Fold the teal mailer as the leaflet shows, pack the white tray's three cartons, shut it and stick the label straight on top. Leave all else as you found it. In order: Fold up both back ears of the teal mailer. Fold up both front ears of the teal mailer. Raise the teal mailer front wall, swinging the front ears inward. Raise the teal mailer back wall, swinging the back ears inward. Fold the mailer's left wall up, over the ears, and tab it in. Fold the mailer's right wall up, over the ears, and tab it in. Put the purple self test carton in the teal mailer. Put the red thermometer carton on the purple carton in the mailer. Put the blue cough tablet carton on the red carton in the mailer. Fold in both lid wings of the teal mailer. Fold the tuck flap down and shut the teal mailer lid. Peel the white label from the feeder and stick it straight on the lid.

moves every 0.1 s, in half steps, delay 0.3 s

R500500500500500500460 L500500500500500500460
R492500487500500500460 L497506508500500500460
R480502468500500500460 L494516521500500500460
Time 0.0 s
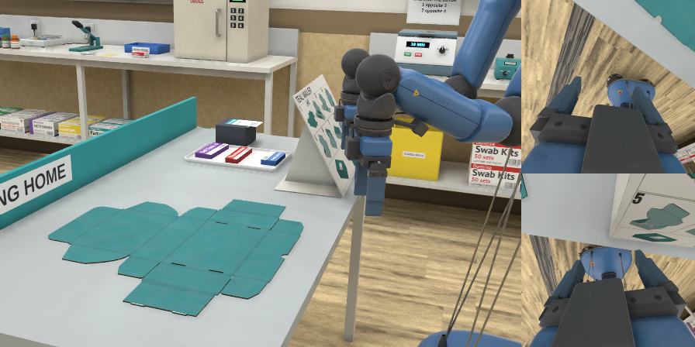C518 R561607618500600500497500600094e634570641 L551597502500600500497500600094e623563527

R471506457500500500460 L490530535
R469506455500500500460 L485540546
R478504468500500500460 L485538544500500500460
R490500487500500500460 L488530538500500500460
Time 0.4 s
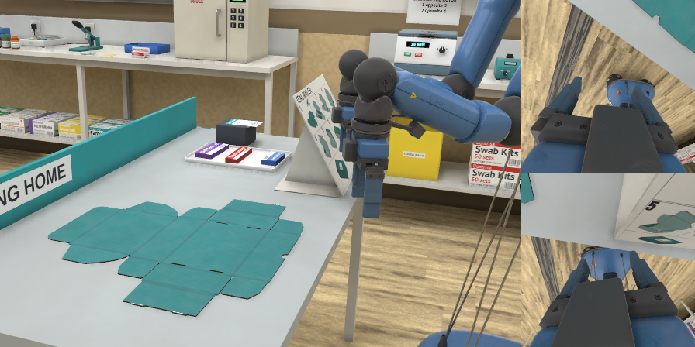C518 R558607613500600500497500600069e632569639 L550600505500600500497500600086e623563528

R500498498498500500467 L493518525500500502460
L499506510500500502465
R502500500
hold
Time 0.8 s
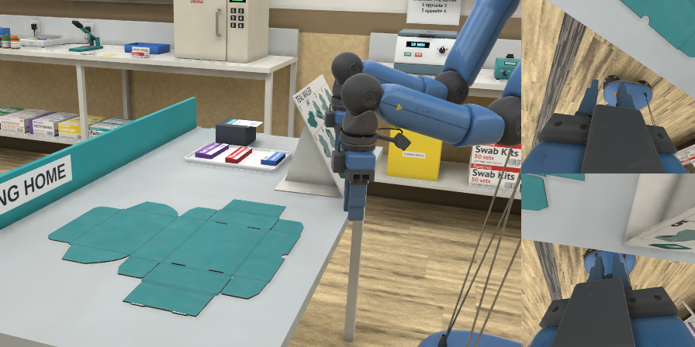C518 R554608607500600500497500600011e626566636 L547608514500600500497500600028e623563532

hold
B501501499
B504505498
B507511496
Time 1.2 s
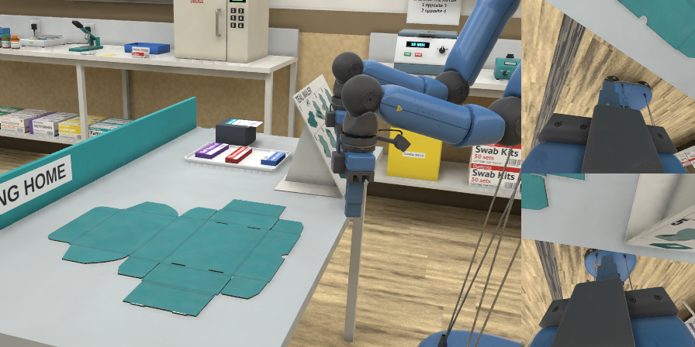C518 R554608607500600500497500600000e627566636 L547608515500600500497500600000e624564533

B511517494
B515521491
R498500496502500500500 B518526489
B521530488
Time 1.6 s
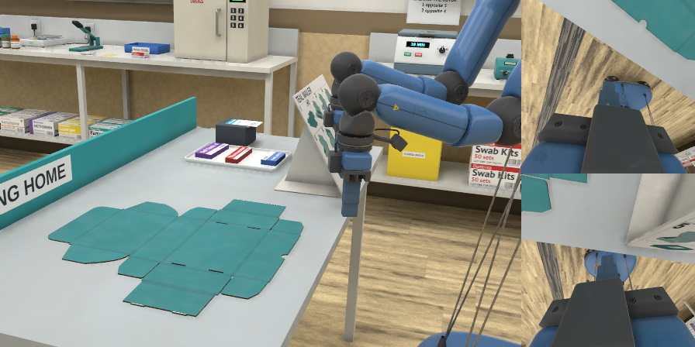C518 R552608606500600499498501600000e625566634 L544608514500600500498500600000e622564531

B524534486
R500500498 B527537484
L498500498 B529541483
B531544482
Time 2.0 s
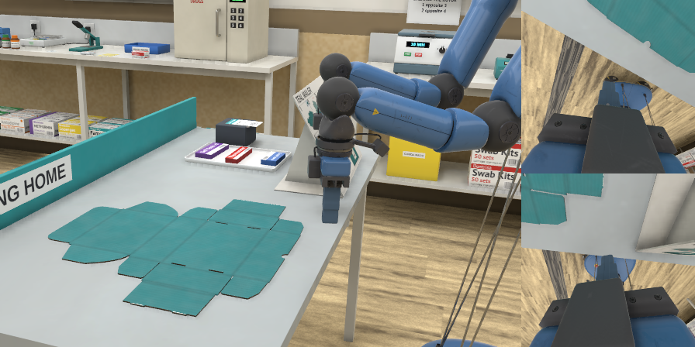C518 R544608598500600500502500600000e619566625 L533608505500600500501500600000e612564521

B532546481
B534548480
B535550480
B536551479
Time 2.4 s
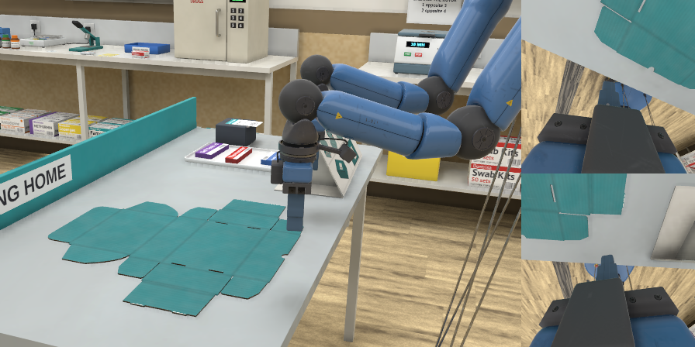C518 R531608586500600500507500600000e608566610 L515608495500600500507500600000e596564507

B536551479
B536550479
B535549480
B535549480
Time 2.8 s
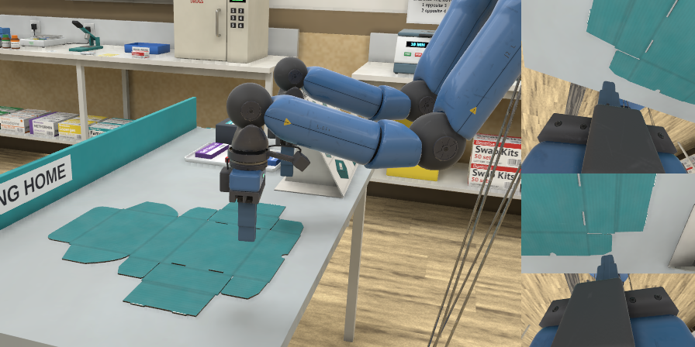C518 R516608573500600500513500599000e594566592 L494608483500600500513500599000e575564490

B533547481
B532545481
B529542483
B527539484
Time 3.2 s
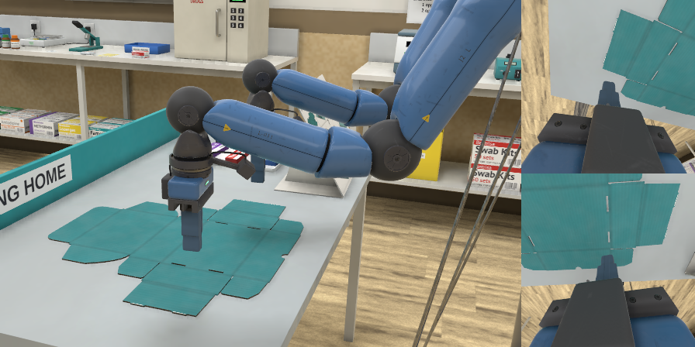C518 R499608562500600500520500598000e578566575 L471608473500600500519500598000e553564475

B525535485
B522531487
B518527489
B515522491
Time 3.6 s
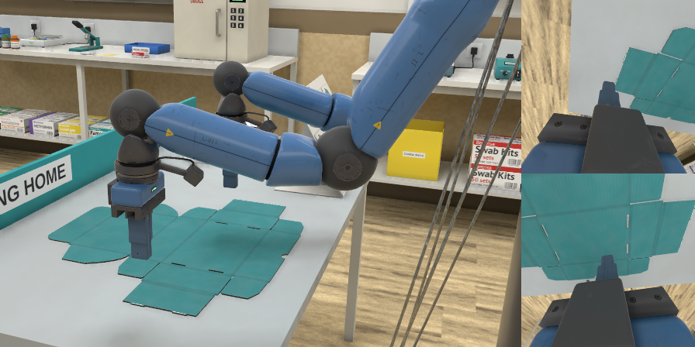C518 R485608553500600500525500597000e564566562 L452608465500600500525500597000e533564463

B512517493
B509512495
B505507497
hold
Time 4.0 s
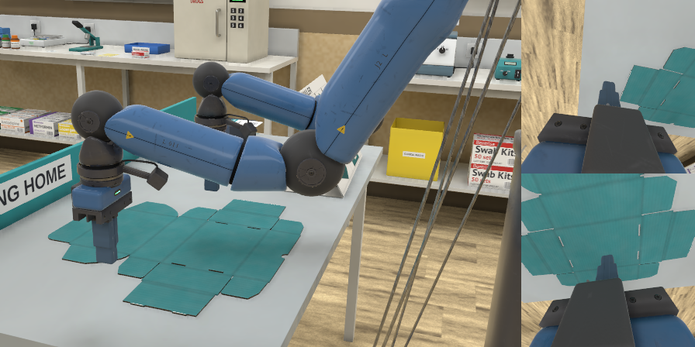C518 R476608548500600500528500596000e555566553 L440609462500600500528500596000e520564456

hold
R504508530 L504506520
R501520560 L503518540
R496532585500502500500 L501532560500502500500
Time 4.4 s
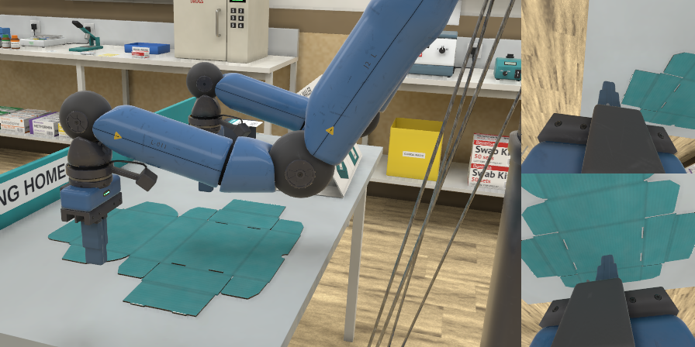C518 R473608547500600500529500596000e552566551 L438608461500600500528500596000e516564454

R496538601 L499538575
R497540609500502500500 L499540581500502500500
R497538609 L502540582
R499538609502502502500 L503540580500502500500
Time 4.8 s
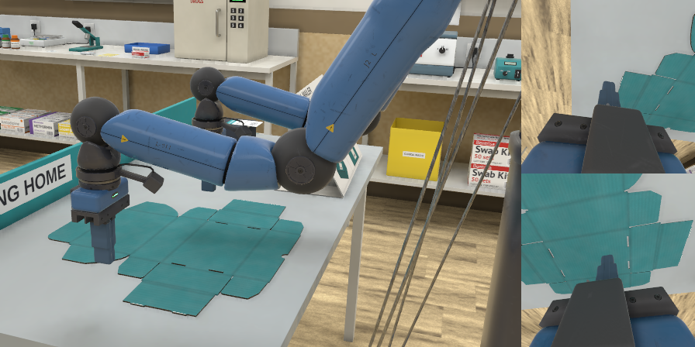C518 R474614561500600500529500596000e552566555 L438614471500600500529500596000e517564457

R500536605502504502500 L503536576500504500500
R498528585 L503530560
R499522563 L501522542
R500512536 L501512524502500502500
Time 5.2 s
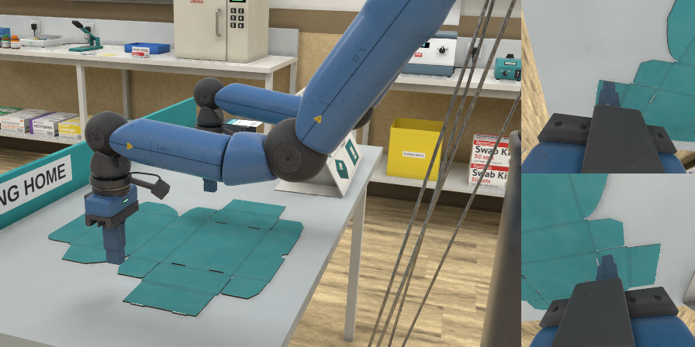C518 R473623586500600500531500595000e550565563 L438623489500600499531501595000e515561464

R500504514 L501504510
hold
R500498500
hold
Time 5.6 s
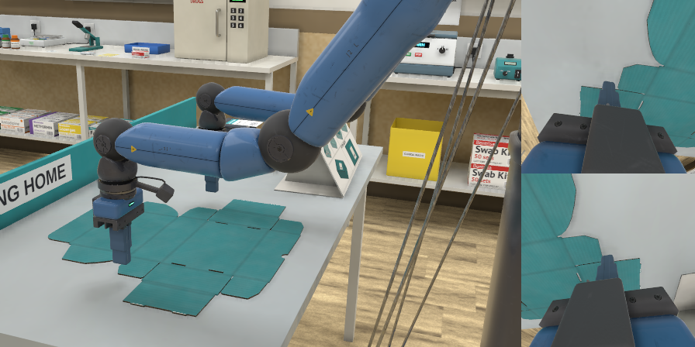C518 R473627598500600500532500595000e547562569 L439627498500600500531500595000e513559469

hold
R498526502 L499522508
R496548504498502500500 L498546514500502498500
R496550502 L498548514
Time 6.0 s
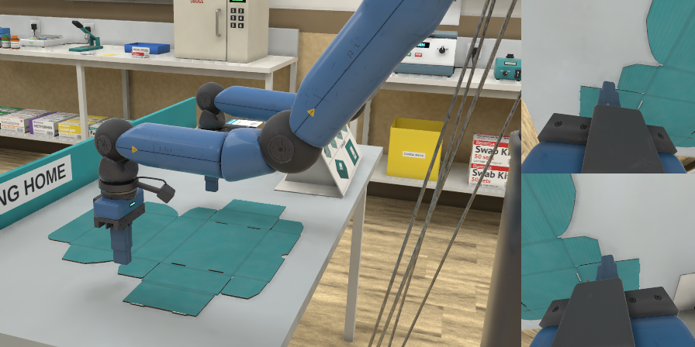C518 R472627598500600500532500595000e547562570 L439627498500600500531500595000e513559469

R494540497500500500500 L501540512
R495522489 L504524514
R496504482 L506504515
R496482486504500500500 L505482511496500502500
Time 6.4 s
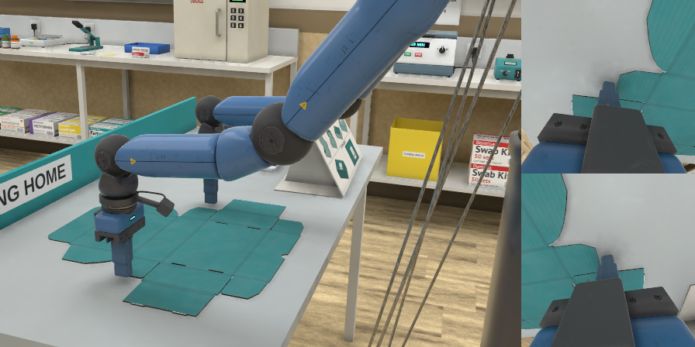C518 R472636598500600499532501595000e545561571 L438636500501600500532500595000e510557471

R497464492510500497500 L505464507492500503500
R497458488512500497500 L503456512491500505500
R496458482510500497500 L506456515489500505500
R493460479509500495500 L509460521488500503500
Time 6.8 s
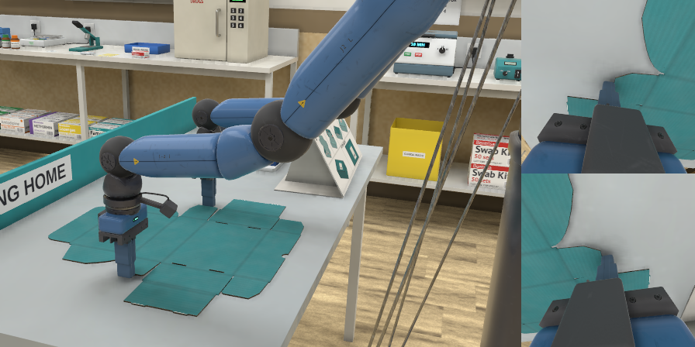C518 R471635596501600503532497595000e544560570 L439635502499600497532503595000e510556472

R494468481508500497500 L507468521
R500488504490500503500 L498490498512500497500
R509514529471500509500 L491514471527500491500
R510544531463500512500 L490546467535500488500
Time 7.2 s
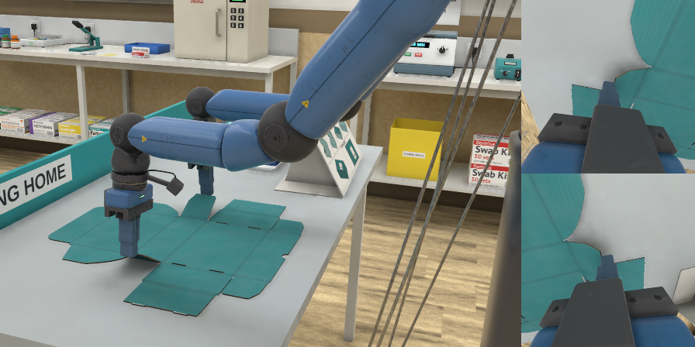C518 R470627593504599511532488594000e544561566 L440626506496599488532512594000e512557475

R506562517463500512500 L494562483537500488500
R500546498463500512500 L500546502537500488500
R494514481465500514500 L506512519537500488500
R491476475465502514500 L511478525537500488500
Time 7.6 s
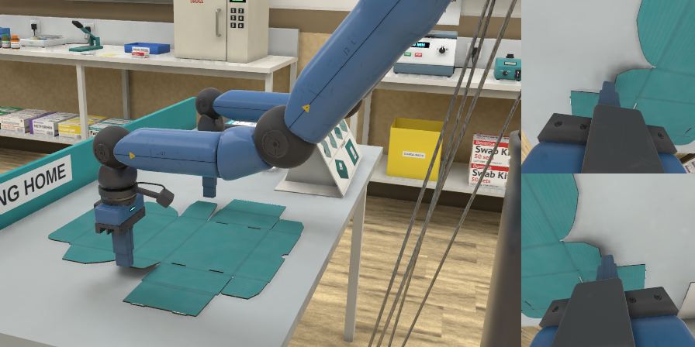C518 R471633597498600491532510594000e545561571 L439633501503600509532491594000e511558470

R493452473465500512500 L511452525533500490500
R487446459475500509500 L515446539525500491500
R484454448488500503500 L520454552513500494500
R481466438500500500500 L521466562500500500500
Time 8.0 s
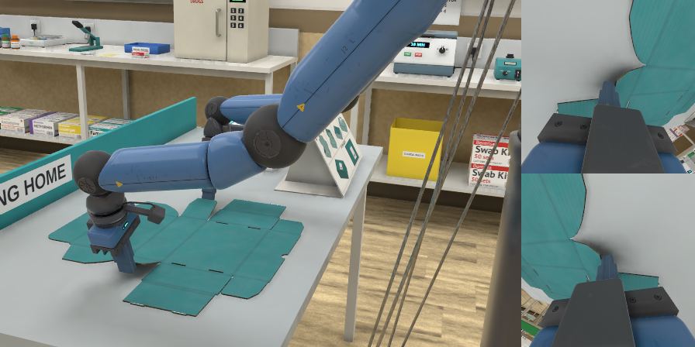C518 R470633594488593464530538587000e545559577 L440633505512593536529462588000e507556465

R476480434508500497500 L522480566490500503500
R478500434513500494500 L524498566486500504500
R479514438517500494500 L521514562485500506500
R482530448519500494500 L518530552481500508500
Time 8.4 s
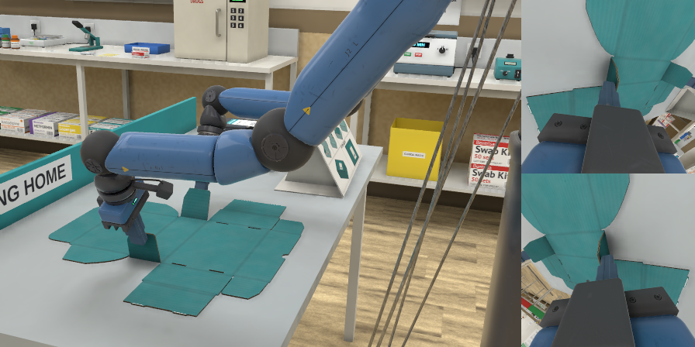C518 R466624582486590458529544585000e546560574 L444624517514590542529456585000e510558466

R485540457521500493500 L515538543477500509500
R488542469521500493500 L512542531477500507500
R494538481519500494500 L506538519481500506500
R497524490512500497500 L503524510489500505500
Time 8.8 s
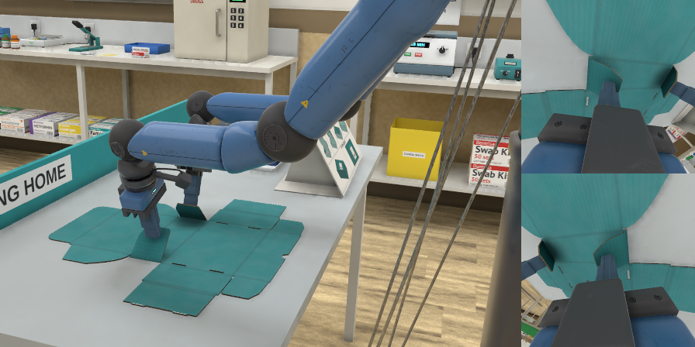C518 R461628569491595471531530590000e544561567 L448628530510595529530470590000e512557475

R500510496506500497500 L500510504
R500502498
hold
hold
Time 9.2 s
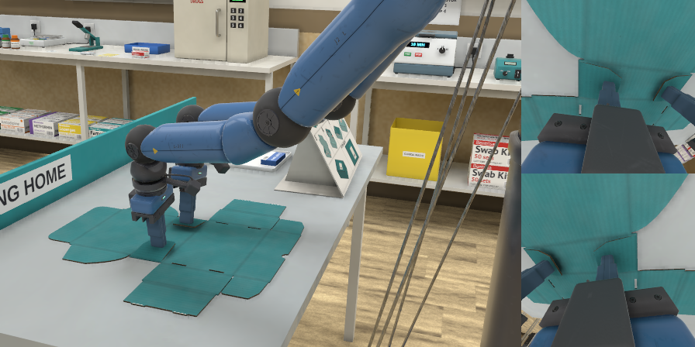C518 R460635565495598483532518593000e540559562 L450635534506598517531482593000e510553482

R505476511504500500500 L499476488496500500500
R509450525508500497500 L493450475490500503500
R515438545512500497500 L486440453488500503500
R526440563513500494500 L482440434486500504500
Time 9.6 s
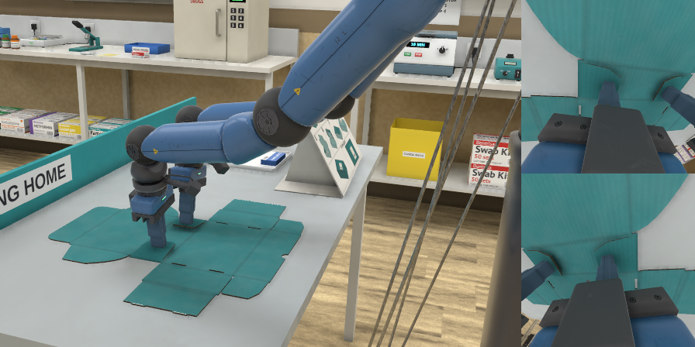C518 R460635565495599484532517593000e540559562 L450635534506598516531483593000e510553482

R543464572515500494500 L488462419483500506500
R558488566517498494500 L506488411483500506500
R581504541 L539504419488500503500
R598508513504500498500 L566510430
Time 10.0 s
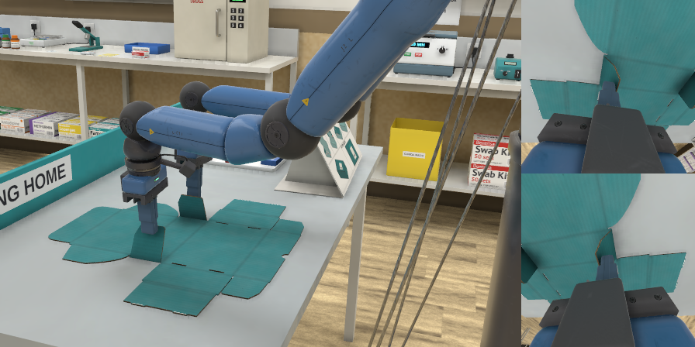C518 R465622577498600493532507594000e543561563 L446622522502600507532493595000e513557478

R605510500 L581510436
R605510500 L583510436
R603512500 L581512436
R600514498 L581514438
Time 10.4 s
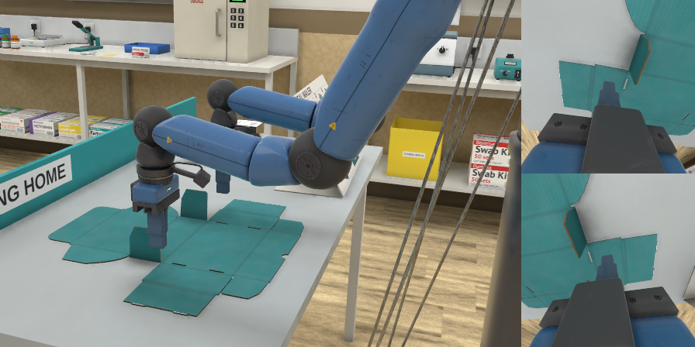C518 R483623584500600500532500595000e557568563 L456623505500600500532500595000e525566469

R594520497 L578520443
R588526494 L573526449
R577534489 L566534462
R563540489 L557542473
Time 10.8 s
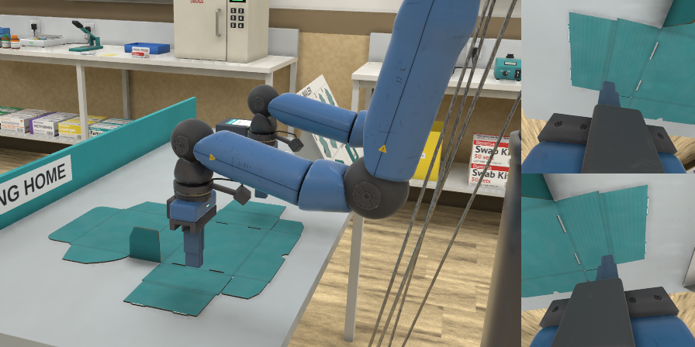C518 R506626584500600500532500595000e578574558 L475626491500600500532500595000e544573457

R537542488 L537542488
R513538488 L518536500
R500524486 L507522511
R494504485 L506506515
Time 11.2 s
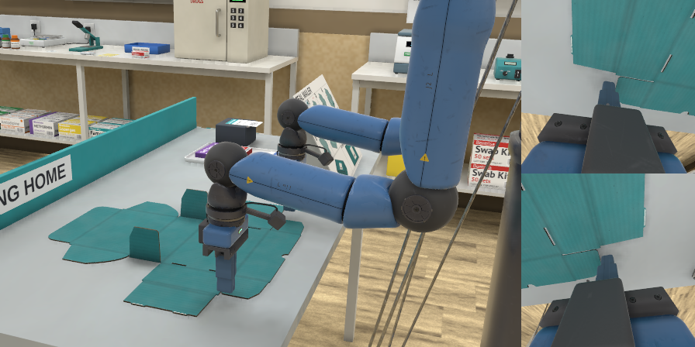C518 R522634582500600500532500595000e594575552 L489634483500600500532500595000e560575450

R495482489504500500500 L503482512496500500500
R497464492508500497500 L503464508492500503500
R497456488510500497500 L505456511490500503500
R494456485512500497500 L506456515488502503500
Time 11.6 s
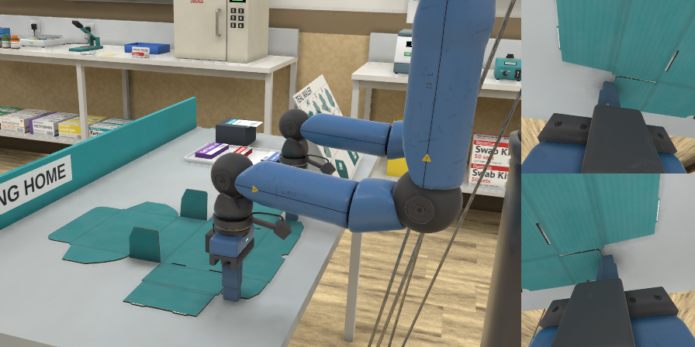C518 R522637579501600501532499595000e597574551 L490637485500600499532501595000e562575449

R491462479512500497500 L507462521488502503500
R492468481 L504468520
R500490504488500503500 L498488496512500497500
R509516529471500509500 L491516471527500491500
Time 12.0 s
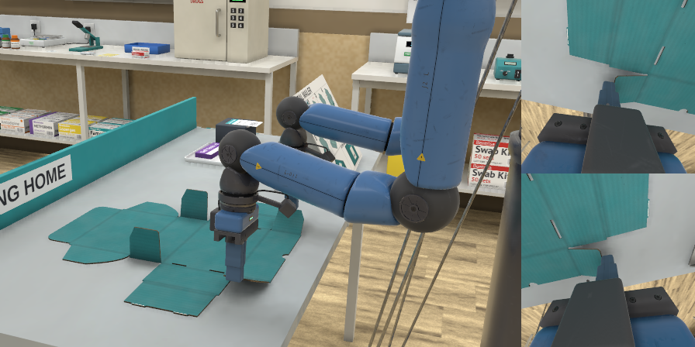C518 R521628577504599510532489594000e597574552 L491628487497599490532511594000e560575450

R512544531465500512500 L490546469535500488500
R506562517465500512500 L494562483537500488500
R498546498465500512500 L500546502537500488500
R492514481465500514500 L506514519535500488500
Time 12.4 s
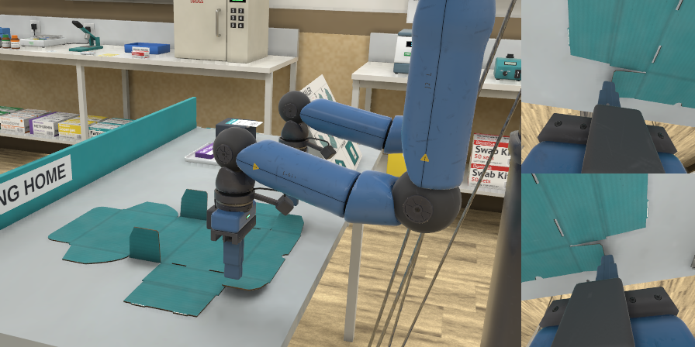C518 R522628579500600497532502595000e596574551 L490628485501600502532498595000e561575449

R491478475463500512500 L509478527535500488500
R493452473465500512500 L509452527535500488500
R487446459475500509500 L515446541525500491500
R484454446488500503500 L520454554512500497500
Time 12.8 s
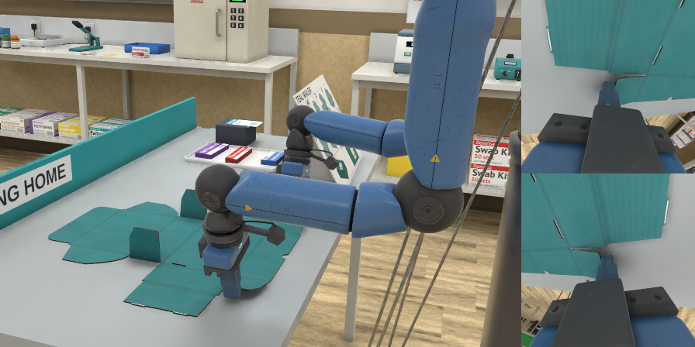C518 R521636578490595471531531590000e594575551 L491635486510595529530469590000e562575449

R479466438500500500500 L523466562500500500500
R478480434508500497500 L524480566492500503500
R478498434513500494500 L522498566486500504500
R479514438515500494500 L521514560484500504500
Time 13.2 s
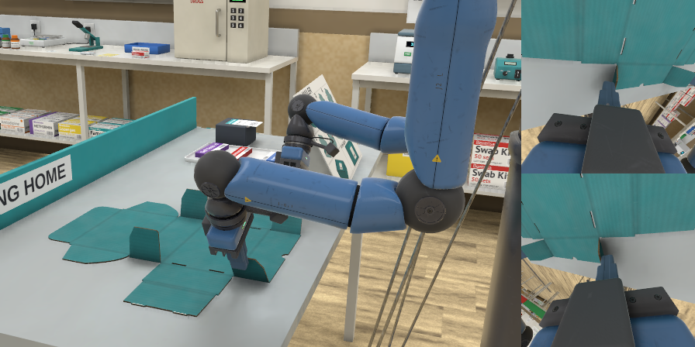C518 R518625568486589457529545584000e594575551 L494625496514589543529455584000e562575449

R480530448519500494500 L518528552481500506500
R485540457523500493500 L515540545477500509500
R490542469521500493500 L510542531479500509500
R494538481517500494500 L506538519483500506500
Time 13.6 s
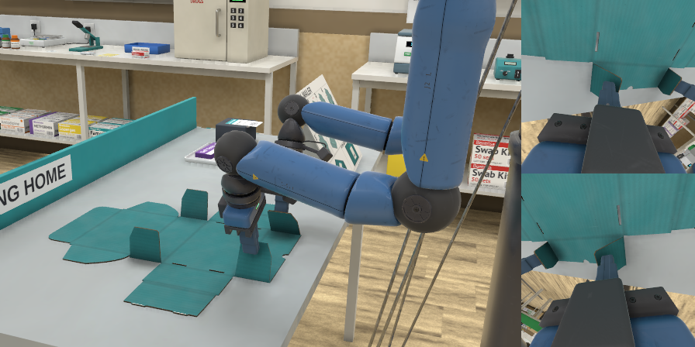C518 R514626554490594467530534589000e596574551 L499626510512594532530466589000e561575449

R497524490510500497500 L503524510490500503500
R498510496504500500500 L500510504496500502500
hold
R500500500
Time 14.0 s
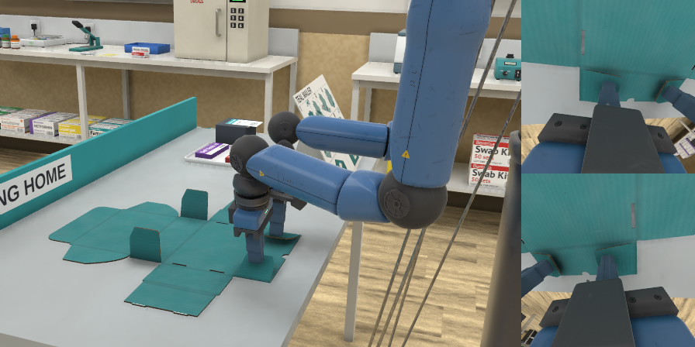C518 R511635548495598482531518593000e595575553 L501634516506598517531481593000e557575452

hold
hold
R505478509504500498500 L499476488496500500500
R511456521508500497500 L495452474492500501500
R514444537510500497500 L489442457488500503500
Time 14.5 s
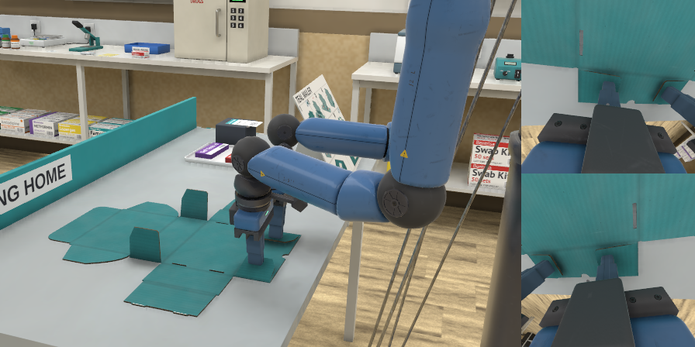C518 R511635548494598483532518593000e594575553 L501635516505598517531483593000e557575453

R518444552511500495500 L483442440487500506500
R520460568517500494500 L482456430485500510500
R509480577519500494500 L484472431484500514500
R473498562513500494500 L497478454492500521500
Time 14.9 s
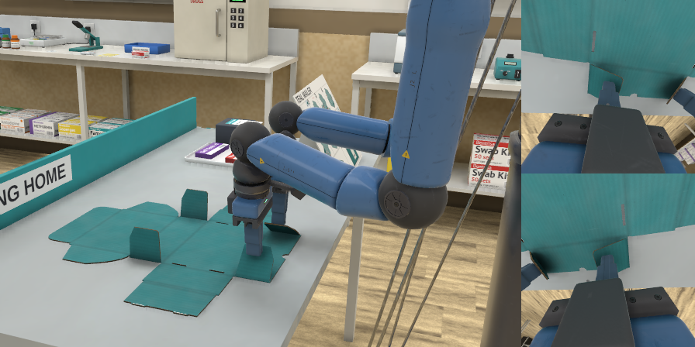C518 R513627552496599488532513594000e595575553 L499627511504599511531488594000e557575452

R434508538506500497540 L508478481505500528534
R420514521502500500540 L513482494510500531500
R421514511500500500540 L516486500510500531500
R424514505500500500540 L517492504510500531500
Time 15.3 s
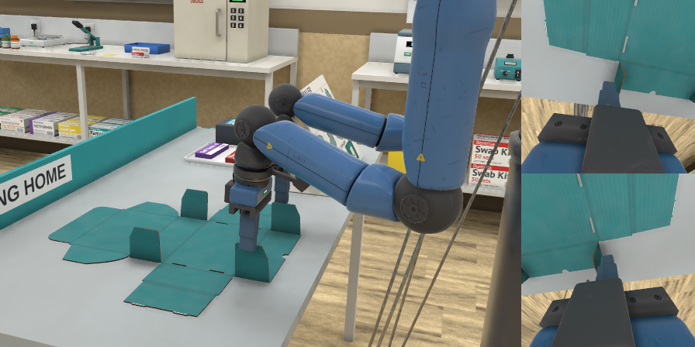C518 R513622567500600499532501595000e591575553 L497619498493600503532499595000e563575447

R428516502500500500540 L515498508512500531500
R438520501500500500540 L515502510512500531500
R450524502500500502540 L515502510510500531500
R470530502500500502540 L515502510509500529500
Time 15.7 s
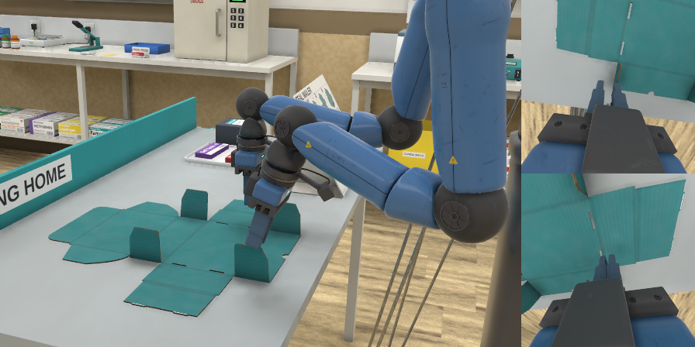C518 R495625570501600500532500595012e573573556 L500616497470595510532500595025e574572436

R490530499500500502535 L513502511509500525500
R498520498 L509502507508500517500
R500510500 L506500503
L502500500500500502500
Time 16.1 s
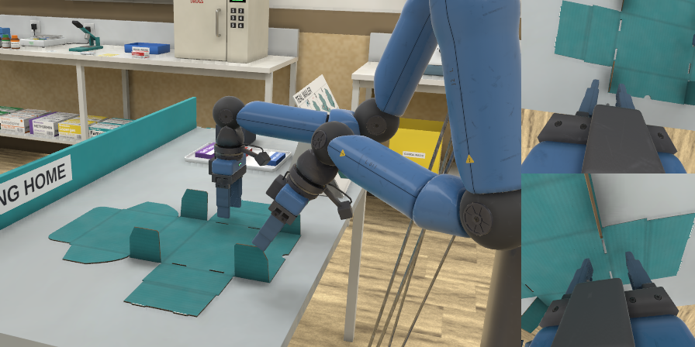C518 R484631571501600500532500595069e563570558 L504616500449584517532501595034e577569423

L500500500
hold
hold
R502510500500498500500 L488520503
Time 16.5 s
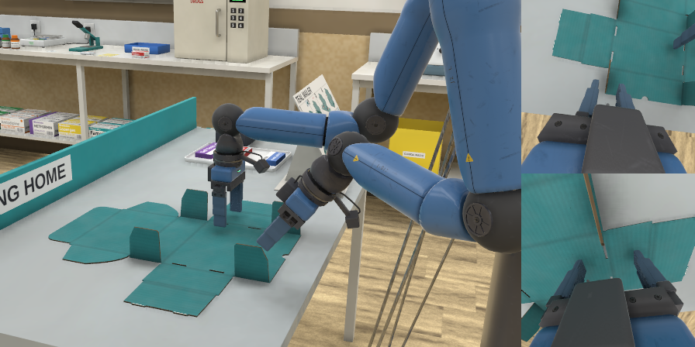C518 R484634570500600500532500595090e563570558 L505616501442579519532500595034e576567418

R502522498500496500500 L477538507500498500495
R500530498 L473540507
R498530500 L477532507
R502526500 L486520504500500500497
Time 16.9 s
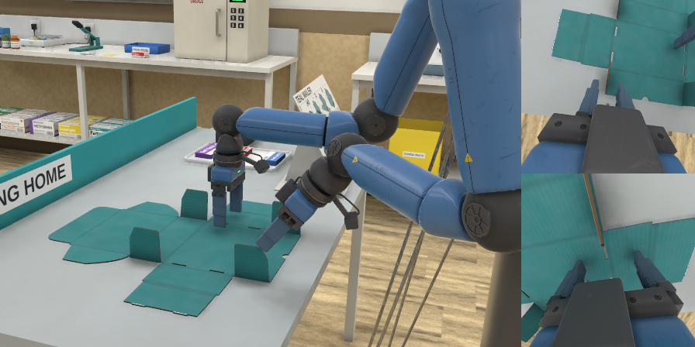C518 R484635570500600500532500595090e563570558 L504618501442579519532500595034e576568420

hold
hold
R502526500 L496500502500500500495
hold
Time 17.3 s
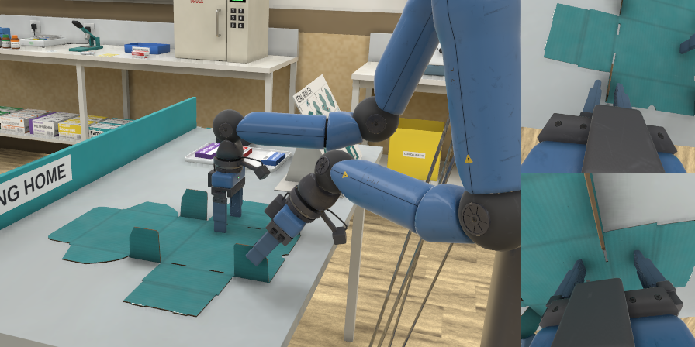C518 R484637570499600500531500595090e562570558 L500625502441579519531500595026e576569424

L496500502500500498495
hold
L494502503500500500495
L496502502
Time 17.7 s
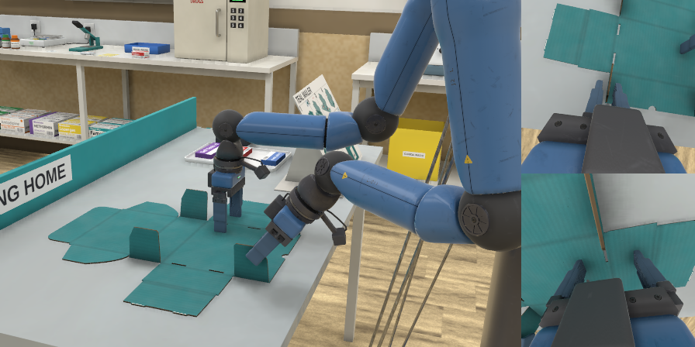C518 R484637570500600500531500595090e562570558 L500625502441579519531500595021e576569424

L496500502500500500497
L496500502
L496502502500500498497
hold
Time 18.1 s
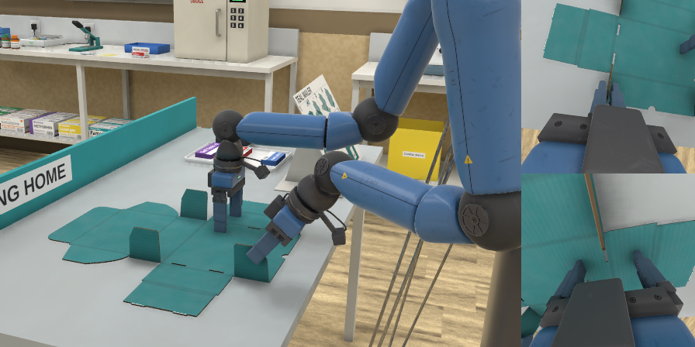C518 R484637570500600500531500595090e562570558 L500625502441579519531500595011e576569424

L494500499
L487494506495500495500
R502528500 L478488515493498489500
L472488517492498481500
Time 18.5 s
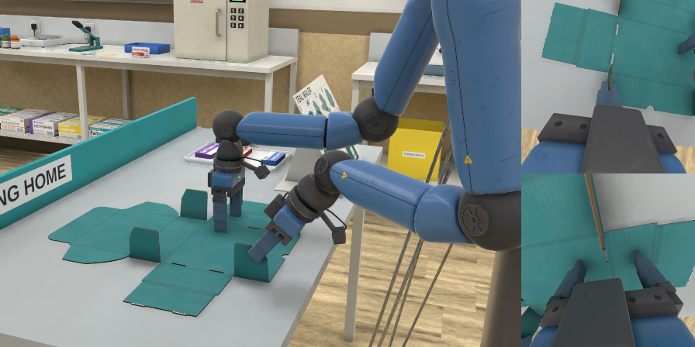C518 R484637570500600500531500595090e562570558 L500625503442579520531499595002e576569424

L470488516493498473505
R502528500 L469492514492498467500
L469496514490498465500
L471500513490498465500
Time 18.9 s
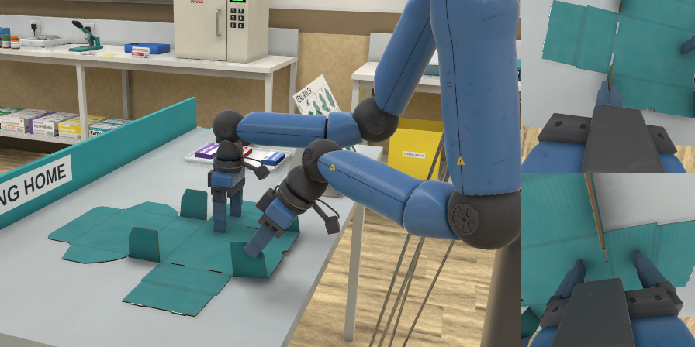C518 R484637570499600500531500595090e562570558 L497623504450585516531501595003e574572431

L471502513490498465500
L471506513490498465500
L471508513490498465500
L471510511490498465500
